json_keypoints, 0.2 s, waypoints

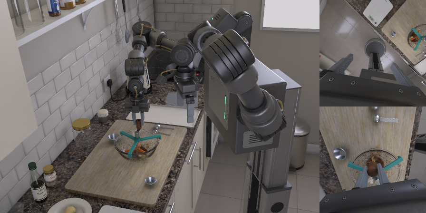R 410 -321 169, 1 0 -100, -94 35 -1, 26. L 302 136 464, 0 0 -100, 0 -100 0, 110. Base. Camera 578 1158 1063, -16 -86 -48, -98 21 -5
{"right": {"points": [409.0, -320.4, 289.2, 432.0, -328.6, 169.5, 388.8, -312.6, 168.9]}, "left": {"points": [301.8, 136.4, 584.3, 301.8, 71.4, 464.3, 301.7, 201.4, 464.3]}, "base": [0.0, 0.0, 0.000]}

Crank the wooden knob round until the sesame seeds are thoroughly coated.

{"right": {"points": [379.9, -289.6, 289.0, 389.8, -293.3, 169.1, 370.6, -286.3, 169.0]}, "left": {"points": [302.4, 137.9, 583.9, 302.5, 72.8, 463.9, 302.3, 202.8, 463.8]}}
